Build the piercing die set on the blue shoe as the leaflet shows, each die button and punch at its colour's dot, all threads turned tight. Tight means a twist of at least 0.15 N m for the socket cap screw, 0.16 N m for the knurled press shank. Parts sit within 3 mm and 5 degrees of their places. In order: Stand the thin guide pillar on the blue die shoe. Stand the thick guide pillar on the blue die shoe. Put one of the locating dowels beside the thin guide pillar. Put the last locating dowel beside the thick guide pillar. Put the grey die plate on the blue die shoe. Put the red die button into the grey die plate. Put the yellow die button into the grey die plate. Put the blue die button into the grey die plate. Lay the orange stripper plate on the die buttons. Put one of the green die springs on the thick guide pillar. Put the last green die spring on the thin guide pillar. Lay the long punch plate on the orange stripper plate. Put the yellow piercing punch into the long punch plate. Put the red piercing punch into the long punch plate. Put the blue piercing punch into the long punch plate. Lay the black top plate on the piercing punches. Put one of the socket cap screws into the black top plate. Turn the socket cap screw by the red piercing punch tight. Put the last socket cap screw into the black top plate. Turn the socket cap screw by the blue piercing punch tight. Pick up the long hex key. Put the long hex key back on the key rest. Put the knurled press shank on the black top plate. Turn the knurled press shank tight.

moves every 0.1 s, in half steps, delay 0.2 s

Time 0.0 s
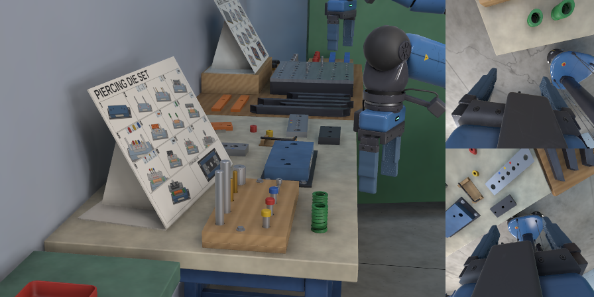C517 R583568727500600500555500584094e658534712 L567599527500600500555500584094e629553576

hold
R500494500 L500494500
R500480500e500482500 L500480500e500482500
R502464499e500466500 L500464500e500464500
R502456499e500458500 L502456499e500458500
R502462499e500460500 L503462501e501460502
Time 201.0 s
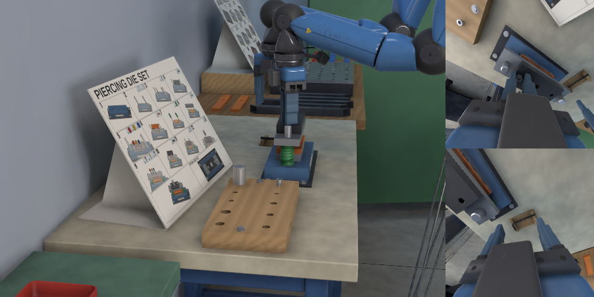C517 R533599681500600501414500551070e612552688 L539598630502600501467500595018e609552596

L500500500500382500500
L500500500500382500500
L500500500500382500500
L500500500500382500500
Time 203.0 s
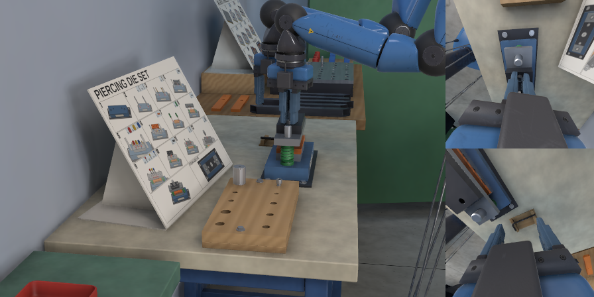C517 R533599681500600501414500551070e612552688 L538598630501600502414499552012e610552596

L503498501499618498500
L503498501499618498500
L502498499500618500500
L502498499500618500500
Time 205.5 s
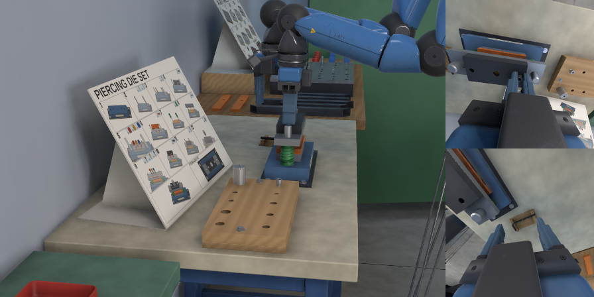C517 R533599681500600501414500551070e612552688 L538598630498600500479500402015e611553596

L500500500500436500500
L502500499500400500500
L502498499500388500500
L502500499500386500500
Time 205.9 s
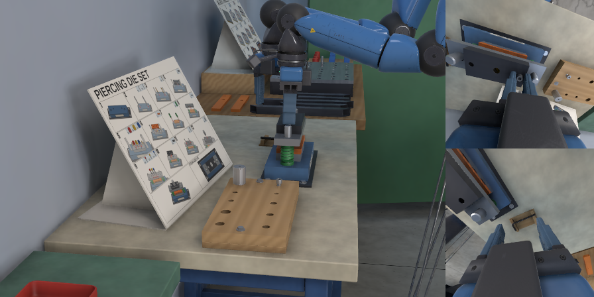C517 R533599681500600501414500551070e612552688 L538598630498600500501500400018e611552596

L500500500500384500500
L502500499500384500500
L502500499500386500500
L502500499500386500500
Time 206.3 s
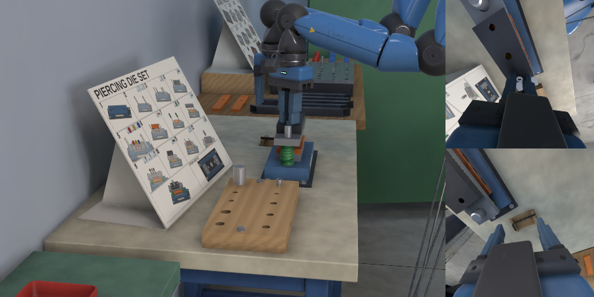C517 R533599681500600501414500551070e612552688 L538598630498600498577500436018e610552596

L501498502500384500500
L501498502500384500500
L500500500500386500500
L500500500500386500500
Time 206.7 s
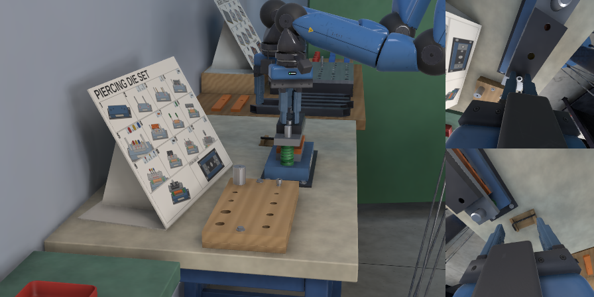C517 R533599681500600501414500551070e612552688 L539598630500600498598500518018e610552597

L500498500502384499500
L500498500502384499500
L501500502500386500500
L501500502500386500500
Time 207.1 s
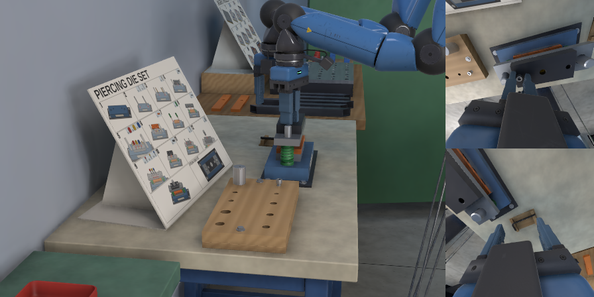C517 R533599681500600501414500551070e612552688 L539598630502600499549500587018e609552597

L500498500500384500500
L500498500500384500500
L500500500500386500500
L500500500500386500500
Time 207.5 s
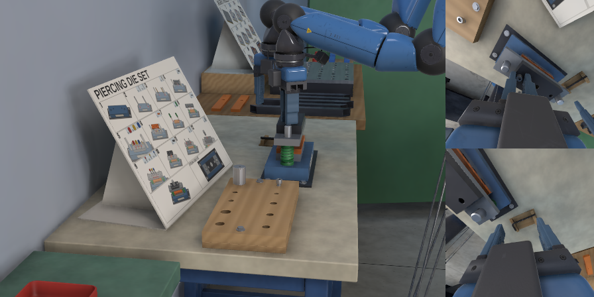C517 R533599681500600501414500551070e612552688 L539597630502600501464500593018e609552596

L500500500500384500500
L500500500500402500482
L500500500500448500500
hold
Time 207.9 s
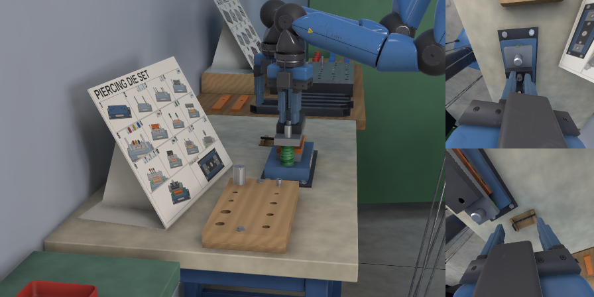C517 R533599681500600501414500551070e612552688 L538597630501600502405500532018e610552596

L502500499500498500500
hold
hold
L500500500500520500500
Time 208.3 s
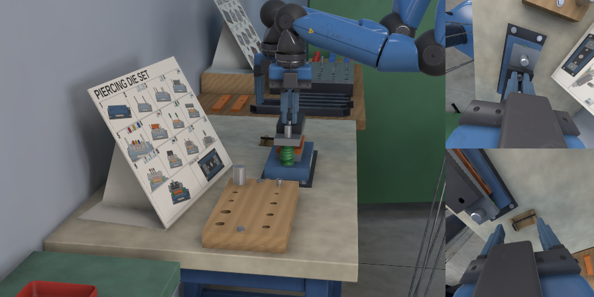C517 R533599681500600501414500551070e612552688 L538598630500600502400500509012e610552596

L500500500500564500500
L502500499500600500500
L502500499500612500500
L500500500500614500500
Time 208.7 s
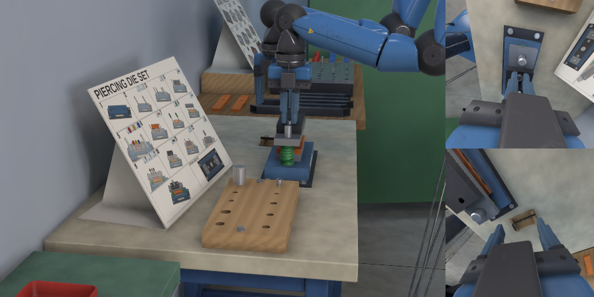C517 R533599681500600501414500551070e612552688 L539598630501600502405500531012e610552596

L500500500500616500500
L500500500500616500500
L500500500500614500500
L500500500500614500500
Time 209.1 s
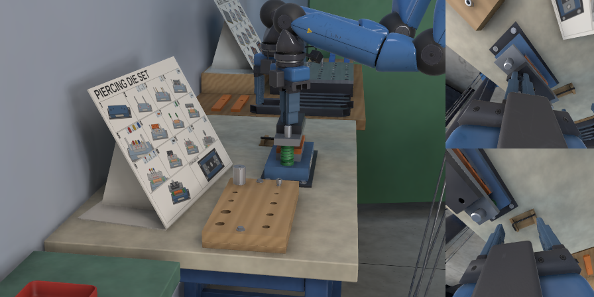C517 R533599681500600501414500551070e612552688 L539598630502600501462500593011e609552596

L500498500500616500500
L500498500500616500500
L500498500500614500500
L500498500500614500500
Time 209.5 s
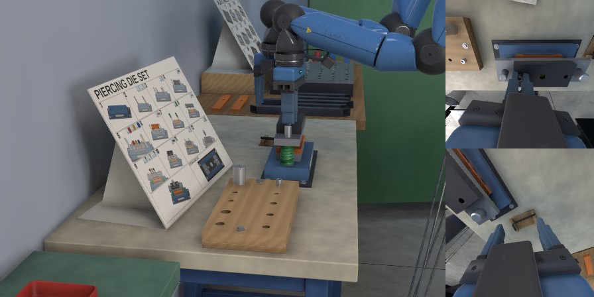C517 R533599681500600501414500551070e612552688 L539598630502600499547500588011e609552597

L500498500500616500500
L500498500500616500500
L500498500500616500500
L500500500500616500500
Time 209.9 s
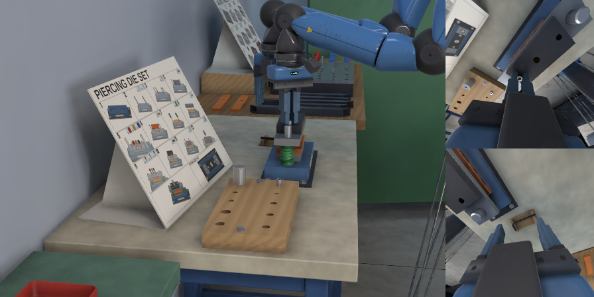C517 R533599681500600501414500551070e612552688 L538598630501600498600500510012e609552597

L500500500500616500500
L500500500500616500500
L500500500500616500500
L500500500500616500500
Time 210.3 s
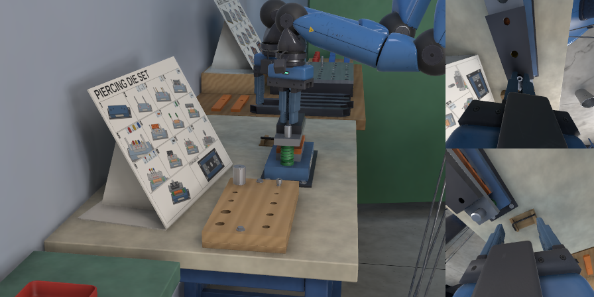C517 R533599681500600501414500551070e612552688 L538598630499600498571500430012e610552596

L501500502500616500500
L501500502500596500500
L500500500500552500500
hold
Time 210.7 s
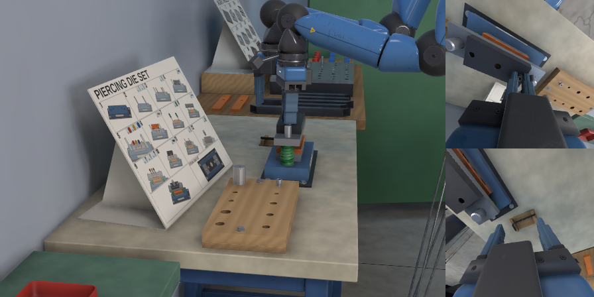C517 R533599681500600501414500551070e612552688 L538598630498600499502499400012e611552596

hold
L500500500500500500510
L500500500500500500507
hold
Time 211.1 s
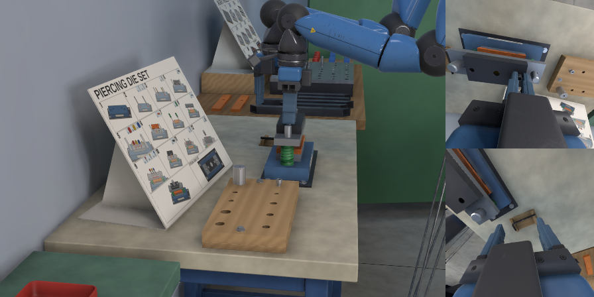C517 R533599681500600501414500551070e612552688 L538598630498600500479500402011e611553596

hold
hold
hold
hold
hold
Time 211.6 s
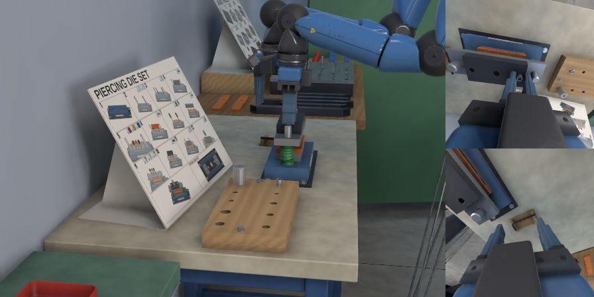C517 R533599681500600501414500551070e612552688 L538598630498600500479500402018e611553596

R489494516500504500500 L501482497500494500500
R473490532500508500500 L499468491500486500500
R456486547498512501500 L496472481500466500500
R447482559498514501500 L492486470500444500516
R443480564500514500500 L490496459502424499500
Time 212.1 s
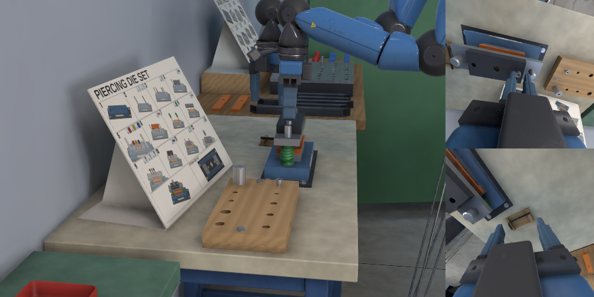C517 R529598686500600500416500555070e609551688 L538593628498600500487500401018e610552596

R445482560500514500500 L489502453501412497500
R456484547501512502500 L489508451499410498500
R470488532501508502500 L489510451500410500500
R487494517 L490512452500408500500
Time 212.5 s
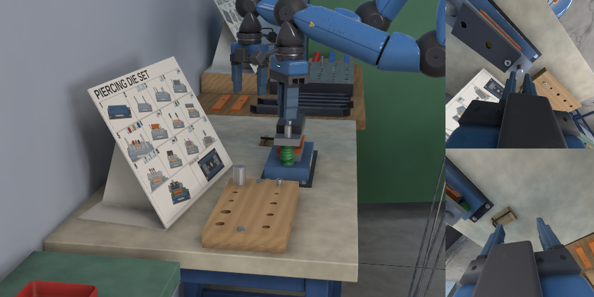C517 R517594699500600499423501563070e597545693 L536593619499600499545500411023e610553594

R499498505500502500500 L490514452500408500500
R500498500 L490516452500408500500
L490520452500408500500
L490522452500410500500
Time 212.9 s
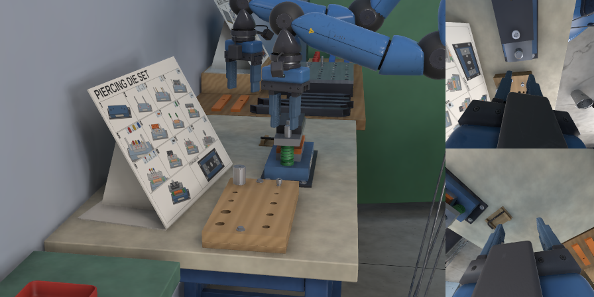C517 R514593702500600499425500566070e593543695 L534596609500600499592500461034e610553590

L491522454500410500500
L491524454500408500500
L493528453500408500500
L491536454500412500500
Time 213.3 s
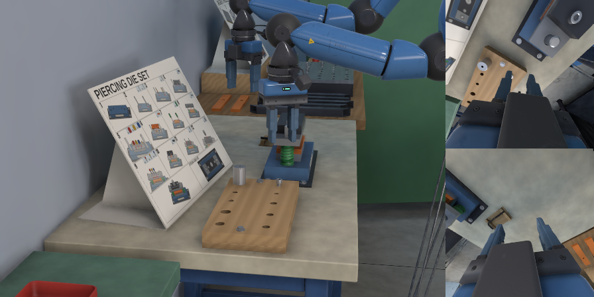C517 R514593702500600500425500566070e593543695 L531601598500600500596500530034e610553587

L492542458500420500500
L494546471499442503500
L498544485499466503500
L500526493500486500500
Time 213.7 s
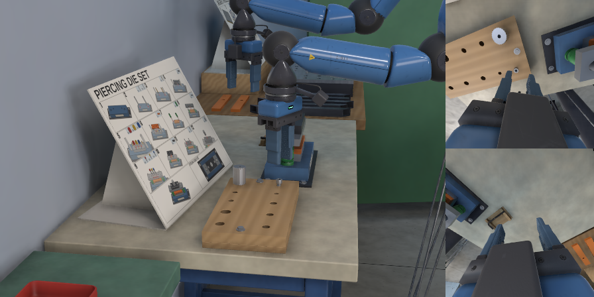C517 R514593702500600500425500566070e593543695 L530609589501600500559499580034e609553584

L501508497500496500500
hold
L501498502
hold
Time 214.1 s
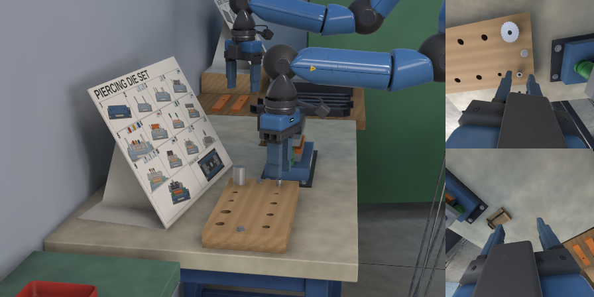C517 R514593702500600500425500566070e593543695 L530615587500600500551500586034e609553584

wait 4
R500500500
hold
hold
R500500500 L499510498
L499518498
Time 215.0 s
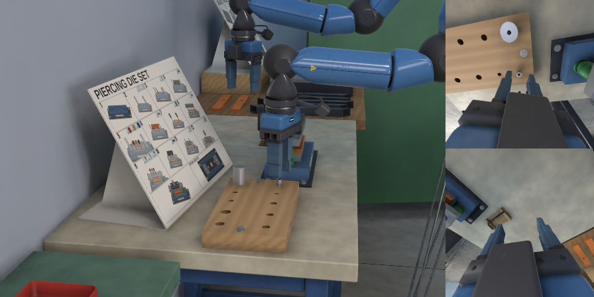C517 R514593702500600500425500566070e593543695 L530614587500600500551500586034e609553584

L500520500
L500518500
L500510500
hold
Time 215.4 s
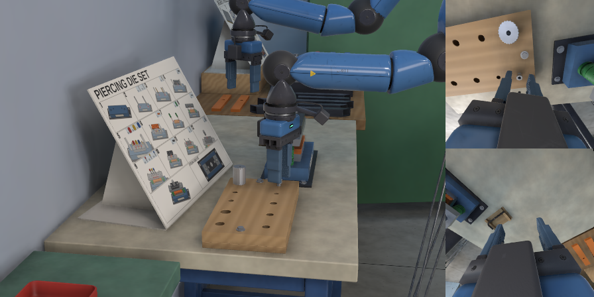C517 R514593702500600500425500566070e593543695 L529618587500600500551500586034e609553584

hold
L502500499500500500466
hold
L500500500
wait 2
